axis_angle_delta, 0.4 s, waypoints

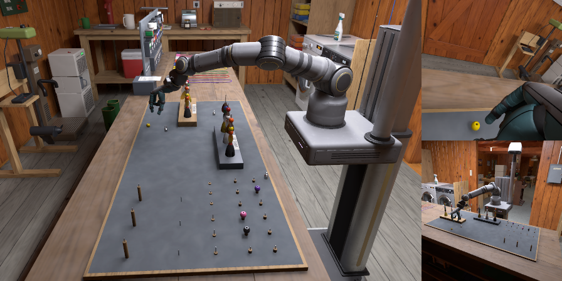R 686 -108 90, 20 24 -95, 76 -65 -1, 13, tips 13 21 105, 13 58 106, 5 36 62. Base. Camera 535 999 535, -5 -88 -46, -100 5 0

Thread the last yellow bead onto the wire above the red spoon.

position: 3.0 -2.7 -3.1; rotation: -0.16 -0.13 -0.98 3.6; gripper: 1.3; thumb: 0.0 0.0 0.0; index: 0.0 0.0 0.0; middle: 0.0 0.0 0.0
base: 0.0 0.0 0.0
